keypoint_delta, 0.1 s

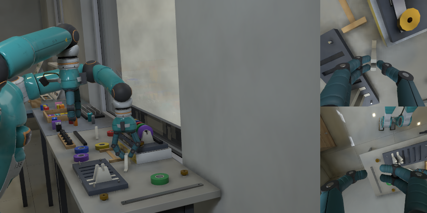R -259 224 1063, 0 100 0, -15 0 99, 25, tips 0 -22 130, 12 20 130, -12 20 130. L -150 430 1369, 0 100 1, 100 0 -8, 12, tips 0 15 145, 12 -14 147, -12 -14 147. Base. Camera 487, -1 18 98, 100 6 0

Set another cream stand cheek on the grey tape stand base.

Rt500500500i500499500m500499500 L500500500488500501512500499t500496500i500506500m500506500 B500500500
